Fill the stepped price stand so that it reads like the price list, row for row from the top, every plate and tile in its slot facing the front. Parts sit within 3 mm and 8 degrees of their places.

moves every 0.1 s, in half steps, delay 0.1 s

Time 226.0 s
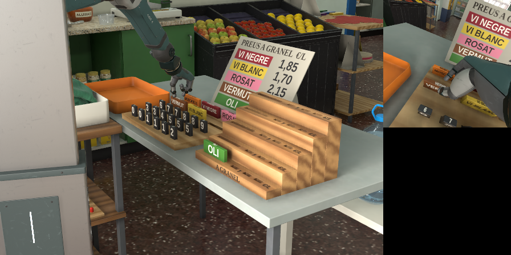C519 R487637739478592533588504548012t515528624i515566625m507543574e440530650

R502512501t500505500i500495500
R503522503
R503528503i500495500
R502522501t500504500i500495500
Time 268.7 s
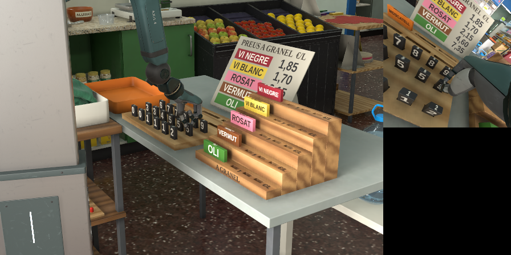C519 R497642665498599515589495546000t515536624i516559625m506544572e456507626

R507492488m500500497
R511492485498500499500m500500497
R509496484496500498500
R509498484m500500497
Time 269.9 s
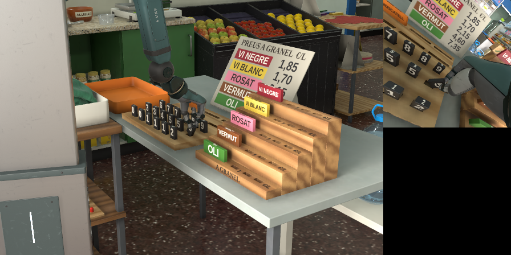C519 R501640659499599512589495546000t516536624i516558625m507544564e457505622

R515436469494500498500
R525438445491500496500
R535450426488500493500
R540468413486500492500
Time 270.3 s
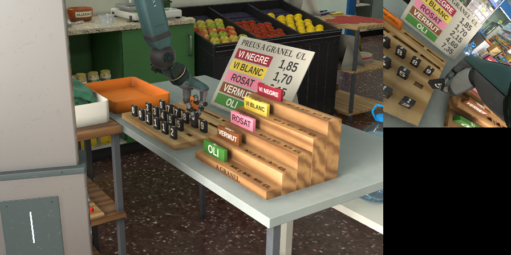C519 R504628653502600508588494546000t516536624i516558625m507544564e453495616

R543482405484500491500
R546492402483500489500
R547498400483500489500
R545500400482500491500
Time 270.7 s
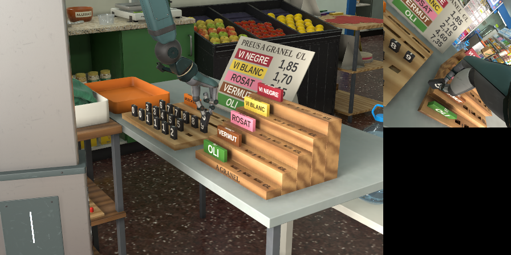C519 R511623637508600499588494547000t516537624i516558625m507544564e455490606

R545500400482500491500
R545500400483500489500
R545500400481500488500
R545500400481500488500
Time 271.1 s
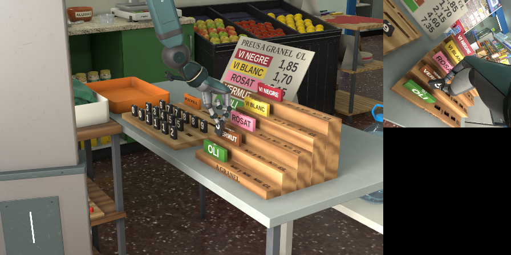C519 R522623614516598486587493548000t516537624i516558625m507544564e459491596

R545500400481500488500
R545502400481500488500
R545506400481500488500
R546518404481500488500
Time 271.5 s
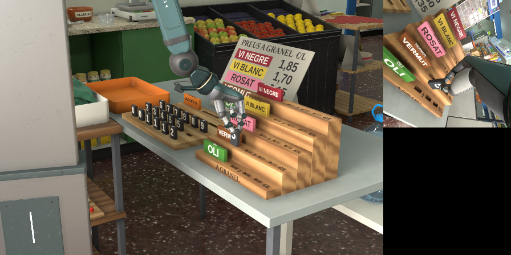C519 R531623594524593473587492549000t516537624i516558625m507544564e463493587

R544530412481500488500
R539544432485500489500
R530552454490500494500
R519548475495500496500
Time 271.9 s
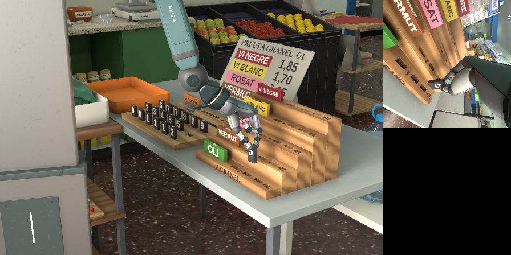C519 R541629576531587462586492550000t516538624i516557625m507544564e469502579

R510538491
R503520499
R500506500
hold
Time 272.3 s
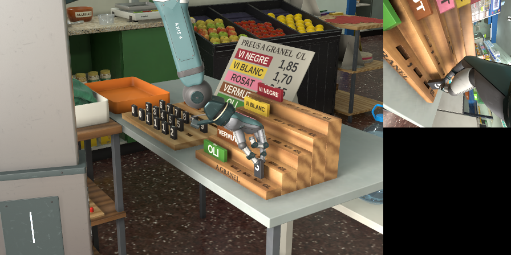C519 R544637573532586460586491550000t516538624i516557625m507544564e473509577

hold
hold
R499502502498498499500
R496504505495496496500
R493508508494494493500
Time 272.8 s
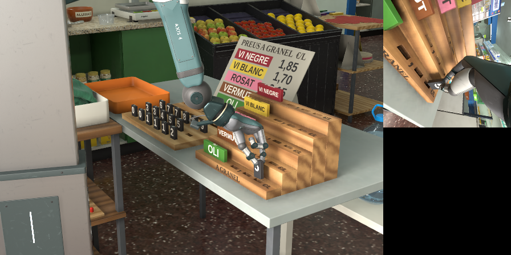C519 R543637573533585459586491551000t516538624i516557625m507544564e473510577

R494508509494494493500
R498510504
R499512502
R500512500
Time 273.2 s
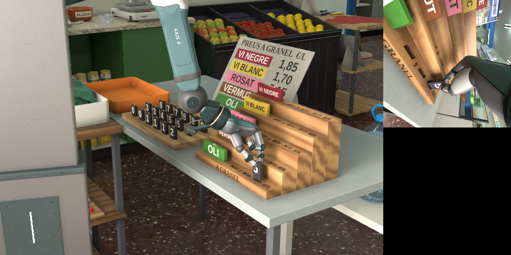C519 R543639574537583458584490554000t516538624i516557625m507544564e474512578

R501510498
R502506494
R505506493499500497500
R504508495
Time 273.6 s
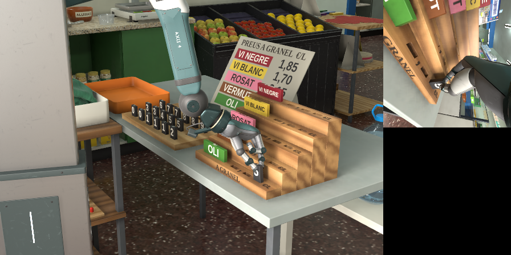C519 R543641573537582457584490554000t516537624i516558625m507544564e474514578

R502510496
R502508496
R501504498
hold
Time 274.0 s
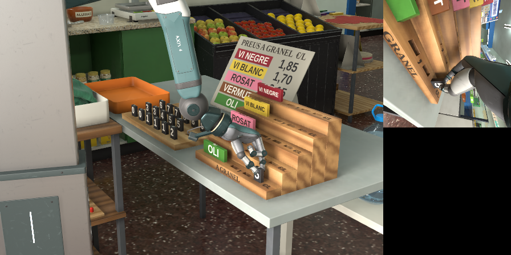C519 R544642572538582457584489554000t516536624i516558625m507544564e475516577

R500500500500500500500
hold
hold
Rt500504499i500496499
R498500499t500501500i500499500
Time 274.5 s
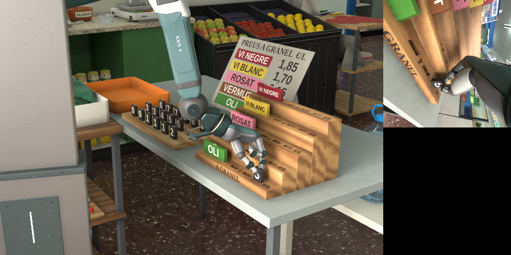C519 R544642572538582457584489554000t516536624i516559625m507544564e475516577

Rt500498500i500502500
R498498499t500496500i500504500
R496486498t500492500i500507500m500500502
R491472501t500492500i499507500
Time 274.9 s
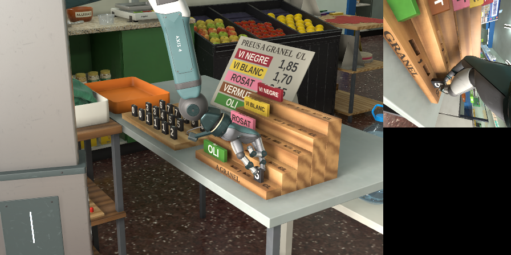C519 R543642572538582457584489554004t515534624i516561625m507544564e475516577

R482456512504500502500t500495500i499504500m500499507
R472448527507500505500m500499504
R458452550513500510500m500500503
R447462571518500514500m500500502
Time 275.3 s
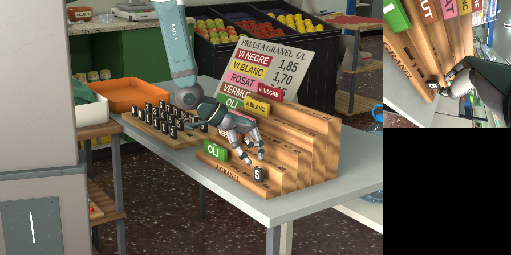C519 R540634575537583459584489553013t515527624i515567625m507543569e472507579

R442476584519500516500
R440490588521502517500m500500502
R441498591521502517500m500500502
R443500593521502517500m500500502
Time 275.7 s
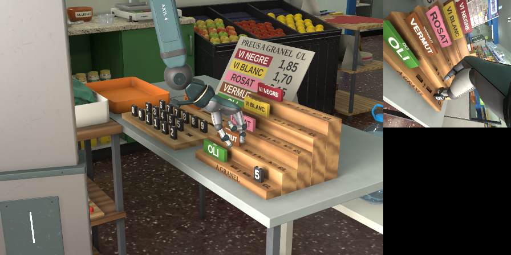C519 R528629591528591470585491552013t515527624i515567625m507543570e466498586

R442502595519502516500m500500502
R443502598519502516500m499500502
R443502598519502516500
R447500599517502516500m500501502
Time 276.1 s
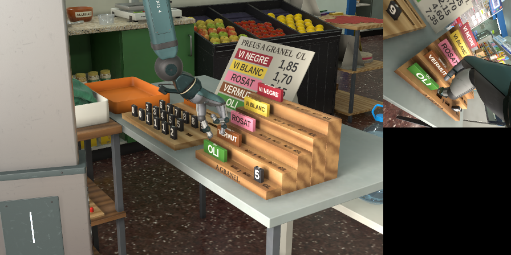C519 R516630611516597483587494549013t515527624i515567625m507543573e462494596

R448502600517500516500
R451502603518500514500
R455502605516502513500
R457502606516500513500
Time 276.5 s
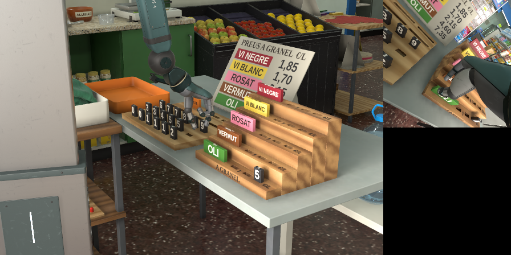C519 R505630631506600496588497548014t515527624i515567625m507544574e457493607

R461502607514500512500
R466502609514500512500
R468502610514502512500
R468502610514500512500
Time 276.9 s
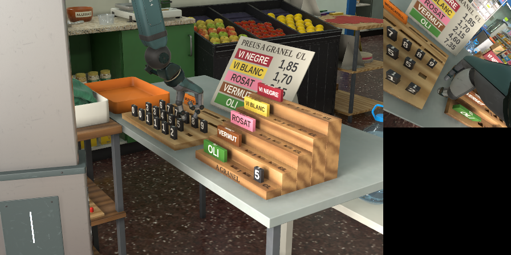C519 R497630653497600506588500548014t515527624i515567625m507544574e452495617

R470502611513500510500
R471502609513500510500
R471502609514500508500
R469504608514500508500
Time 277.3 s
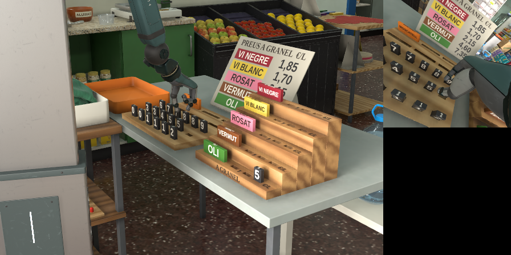C519 R491631675489598515588502547014t515527624i515567625m507544574e448498627

R471502609512500507500
R471502609512500507500
R471504607512500507500
R470508605512500507500
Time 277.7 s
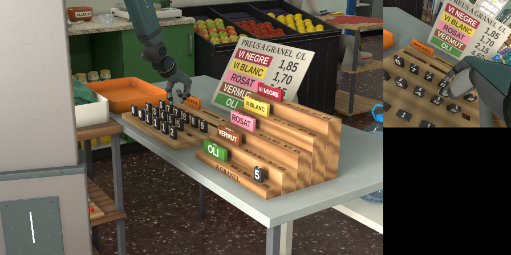C519 R486632698484596524588503547014t515527624i515567625m507544574e443504636

R473514593510500506500
R477518577509500504500
R485520552507500503500
R491522533
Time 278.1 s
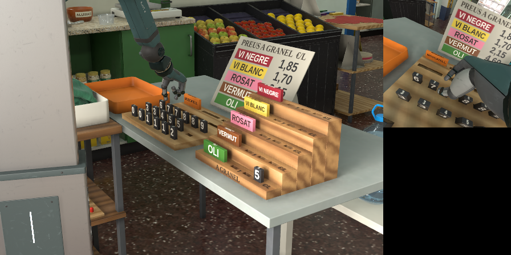C519 R480634717479593530588504548014t515527624i515567625m507544574e440512644

R497514514
R498506504
hold
hold
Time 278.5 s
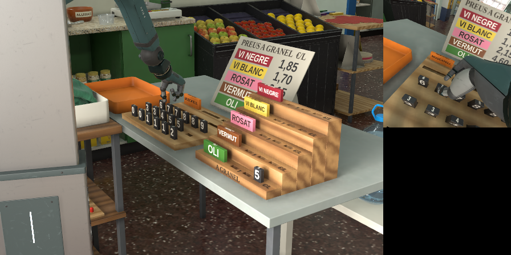C519 R479637722478592532588504548014t515527624i515567625m507544574e439516646

hold
R501512503t500505500i500495500
R505524504
R504528502t500505500i501495500
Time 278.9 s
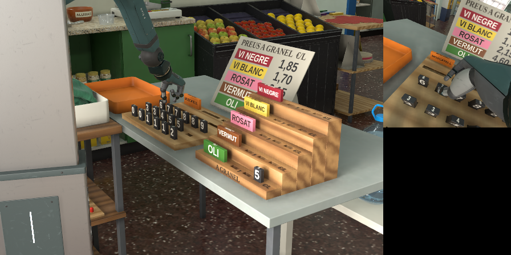C519 R479639722478592532588504548011t515529624i515565626m507544574e439517647

R502522501t500505500i501494500
R500512500t500504500i501495500
Rt500504500i501495500
Rt500501500i500496500
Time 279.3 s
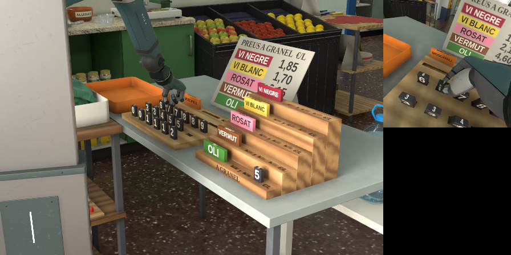C519 R480642722479592532588504548003t515534625i516559626m507544574e440521648

R501500498t500504499i500496499m500500499
Rt501508497i501493497m500500497
hold
Rt500509497i501492497m500500497
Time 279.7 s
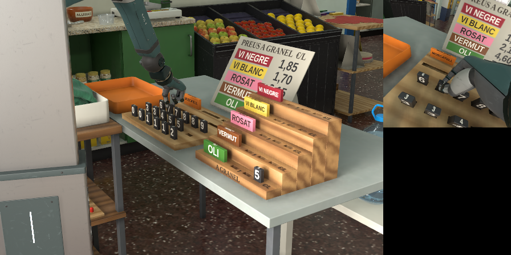C519 R480642722479592532588504548002t515534625i516558626m507544574e440521648

R504496495t500508498m500500497
R509492489m500500497
R512492486498500499500m500500497
R511494483498500499500
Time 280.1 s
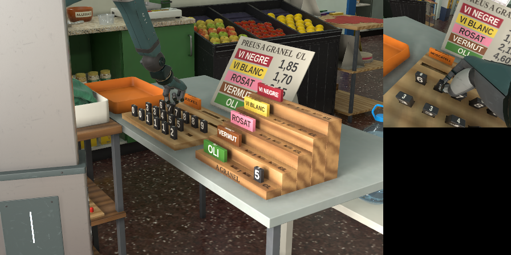C519 R481642721479593532588503548001t515535624i516558625m507544569e441520647

R511500483498500499500m500500497
R511502485498500499500
R507508488498500499500
R504510491m500500497
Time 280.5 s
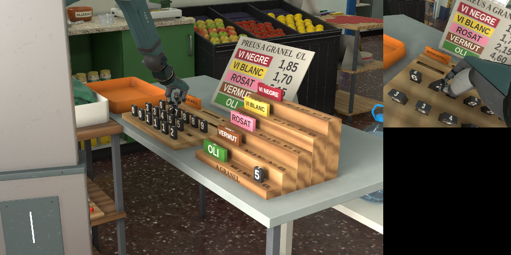C519 R483641717480593530588503547001t515535624i516558625m507544566e442519646

R501504498
R498490504
R498472504
R499460497
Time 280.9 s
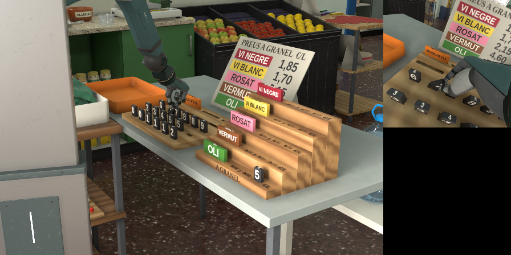C519 R483641717480593530588504547001t515535624i516557625m507544564e442519646

R503440488498500499500
R506428474
R511422453495500496500
R514432428493500495500
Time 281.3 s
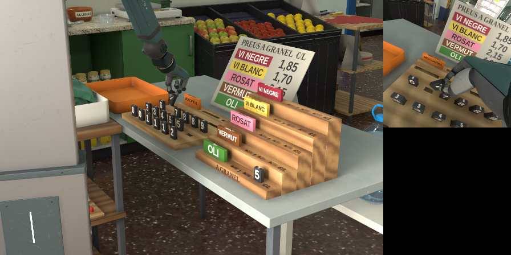C519 R484628714481594529588503547001t515535624i516557625m507544564e441509642

R520452409492500493500
R524472400490500492500
R525488396489500491500
R525498391489500491500
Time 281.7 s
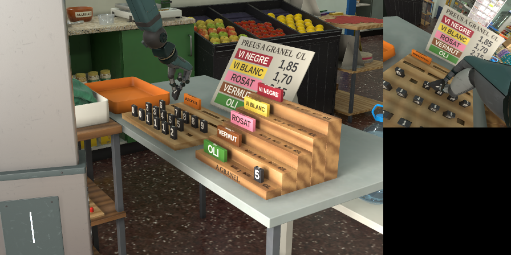C519 R488619695486596524588501547001t515535624i516557625m507544564e441496632

R525504391489500491500
R525504391489500491500
R527504392487500490500
R526504390487500490500
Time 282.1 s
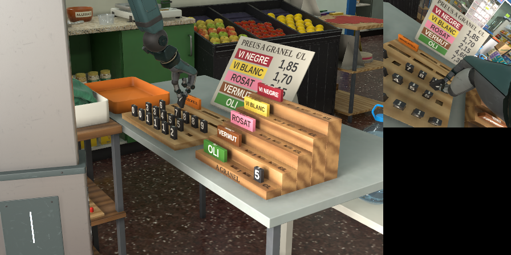C519 R493620672493598517588498547001t515535624i516557625m507544564e444490623

R528504390487502490500
R528504390485500489500
R531502392486500488500
R536502391484500487500
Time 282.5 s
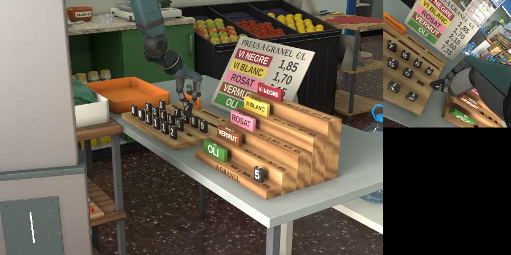C519 R498621650501600507588496547001t515535624i516557625m507544564e448488614

R539504393483500489500
R543504394483500489500
R549504397481500488500
R552504398482500486500
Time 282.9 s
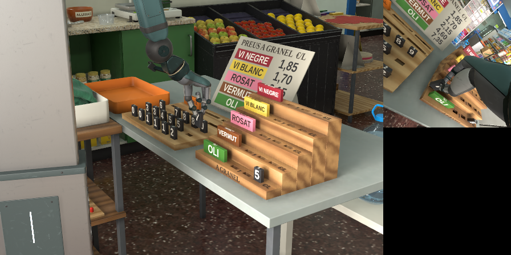C519 R507621628509599496588494547001t515535624i516557625m507544564e452487604

R555506402481500488500t502509498i501492498
R559510403481500488500
R561518408481500488500
R559532414483500489500
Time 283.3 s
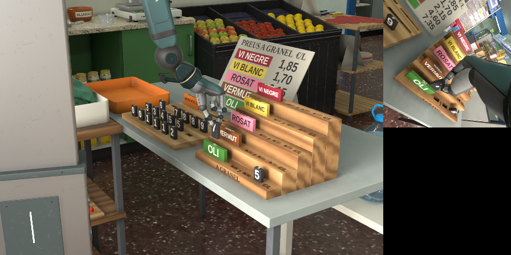C519 R519623608518597483587493548001t516535625i516558626m507544564e457489595

R549546433486500492500
R538554455491502494500
R524550478
R512540492499500497500
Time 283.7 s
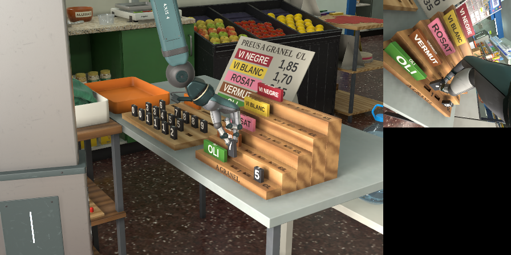C519 R528633596522594475587492549001t516536625i516558626m507544564e466498589

R505522498
hold
hold
hold
hold
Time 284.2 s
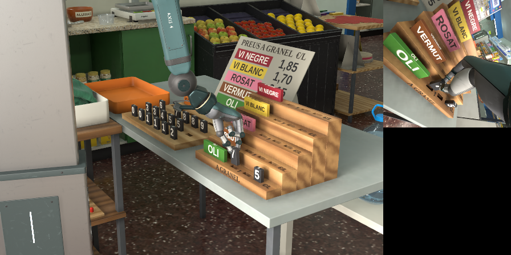C519 R529637596523594475587492549001t516536625i516558626m507544564e469504589

R497502501496496500500
R497506503491490501500
R496510505491490501500
R497510503494494500500
R497512501498498499500
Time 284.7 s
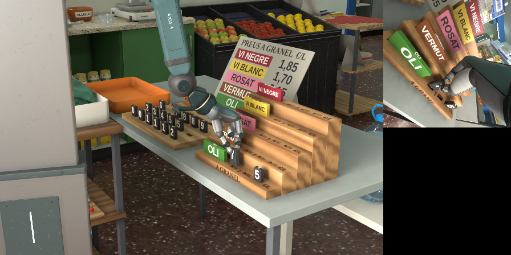C519 R529638596524593472584494553001t516536625i516558626m507544564e469504589

R500512500
R503510499
R504506495498500499500
R503506493
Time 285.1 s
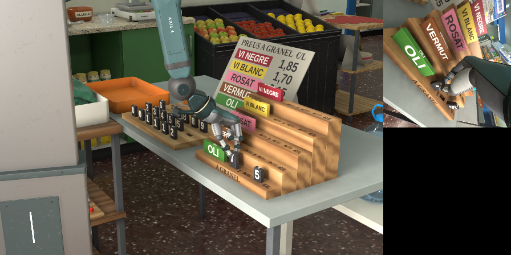C519 R529640596525593471584495554001t516536625i516558626m507544564e470506589

R502508494
R502510496
R501508498
R501504498t500508497
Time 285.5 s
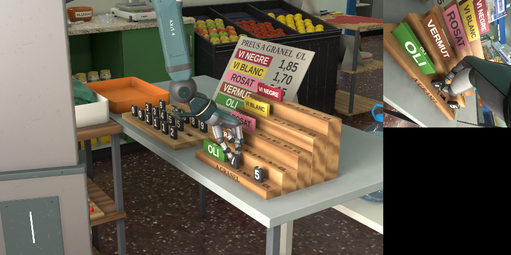C519 R529641595525592470584495554001t516536625i516558626m507544564e471508589

hold
hold
hold
hold
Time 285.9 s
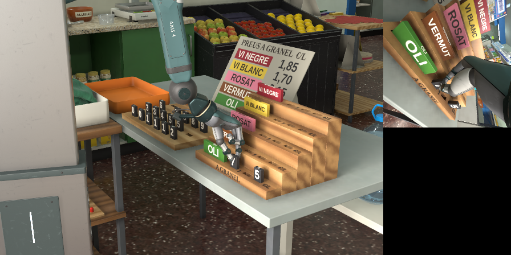C519 R529642595525592470584495554001t516535624i516558626m507544564e472508589

Rt500504499i501496499
R498500499t500500501i500500501
Rt500498500i500502500
R497498497t500496500i499504500
R494486498t500492499i499508498m500500502
R493472501t500492500i499508499m500499505
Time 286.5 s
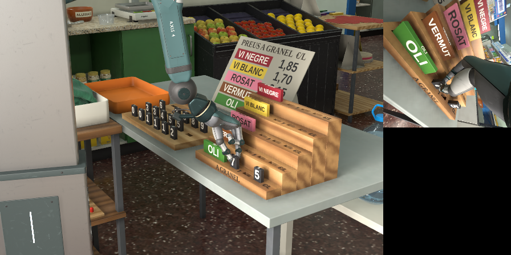C519 R529642595525592470584495554004t515533625i516560626m507544564e472508589

R483456515504500502500t500496500i500505500m500499504
R475448531507500505500m500498505
R464452557511500509500m500498504
R455464579516502513500
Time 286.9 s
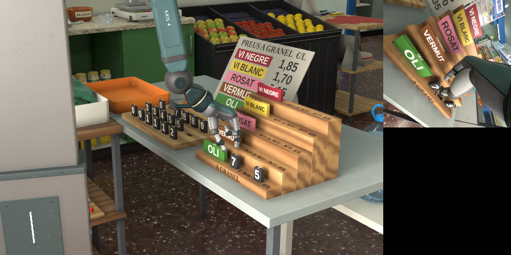C519 R526634598524593472584495554014t515527625i515567626m507543568e467500590

R451478594520502515500m499500502
R451492599519502516500m499501502
R452500601519502516500
R454502602519504516500
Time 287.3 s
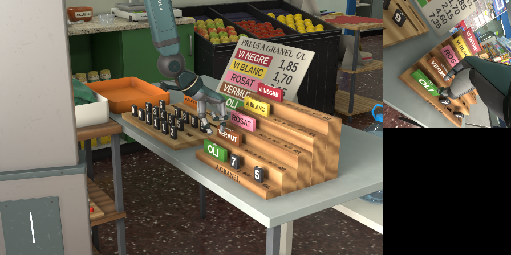C519 R516629616514598484585496552012t515527625i515567626m506542572e461494598

R451502603518504514500m500501501
R451502605518502514500m500501501
R451504605516502513500
R451504603516504513500m500501501
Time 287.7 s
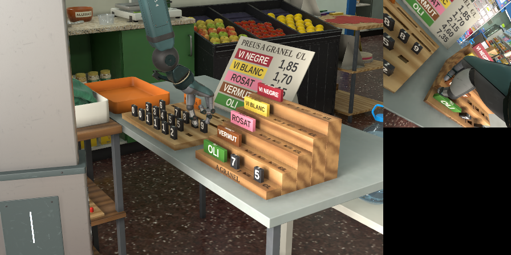C519 R506630637504600496587499550013t515527625i515567626m506543573e456494609

R450504603516504513500
R449502604517502511500
R449504604515502511500
R447504604515502511500
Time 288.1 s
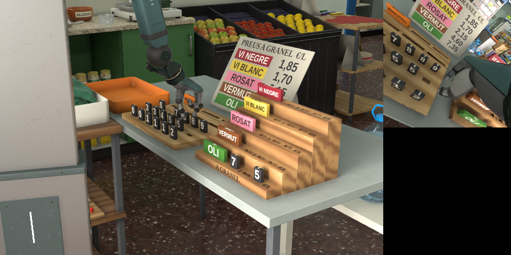C519 R496630658495600508588501548013t515527625i515567626m506543574e451495619

R450504603515502511500
R450504603516500509500
R448506602516500509500
R448510600516500509500
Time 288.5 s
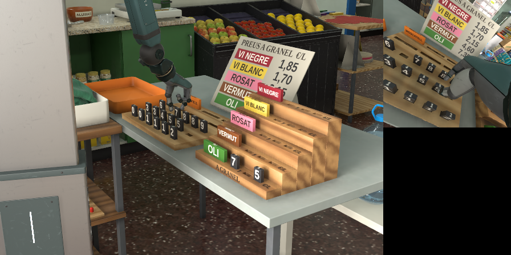C519 R486631679488598518588503547013t515527625i515567626m506543574e446498629

R455514590514500508500
R463518576510500506500
R473522551507500505500
R483522530506500502500
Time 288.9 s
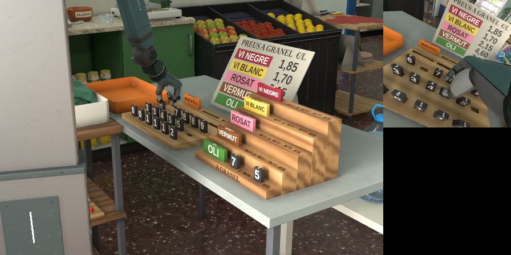C519 R477634697482595527588503548013t515527625i515567626m506543574e441504638

R492514514
hold
hold
R498500499
